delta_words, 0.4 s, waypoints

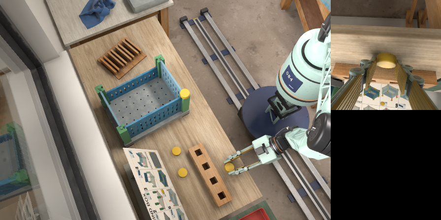R 296 1516 347, -75 62 -25, 31 0 -95, 46. Camera 1545, -2 92 40, 100 3 0

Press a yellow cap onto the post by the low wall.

R left 21 up 41 away 15 tipaway 0 close 10
